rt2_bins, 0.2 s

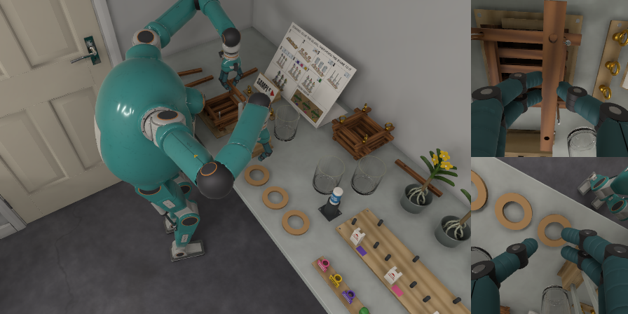R 305 -313 206, -1 -1 -100, -70 71 0, 25, tips 0 -22 146, 12 21 147, -12 20 146. L 352 133 150, 0 0 -100, 97 26 0, 12, tips 0 15 144, 12 -13 146, -12 -14 146. Base. Camera -2 -1051 1178, 19 60 -78, 96 -29 1

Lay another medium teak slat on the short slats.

0 128 128 128 128 128 128 204 128 128 128 128 128 128 128 128 128 132 128 126 128 128 128 254 128 128 128 128 128 128 128 128 128 128 128 128
